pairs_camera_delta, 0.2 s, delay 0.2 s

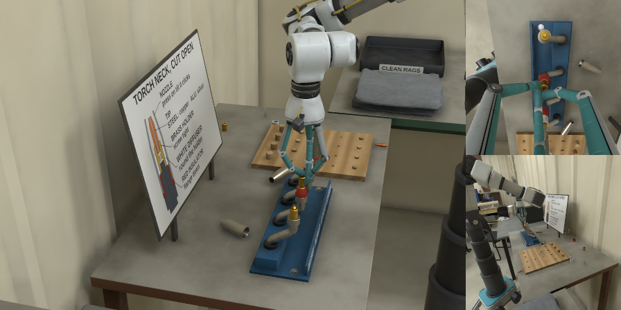R 154 51 1359, 3 87 48, -70 -33 63, 9, tips 0 -10 199, -11 5 192, -5 -9 195. Base. Camera 869, -2 -88 -48

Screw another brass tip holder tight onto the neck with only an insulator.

position x=+1 y=-1 z=-1 rotation rx=+0.0 ry=+0.0 rz=-0.1 grip=-2 thumb thumb_x=+0 thumb_y=+15 thumb_z=-6 index index_x=+0 index_y=-11 index_z=-1 middle middle_x=+15 middle_y=+4 middle_z=-4 | base forward=+0 left=+0 turn_left=+0.0
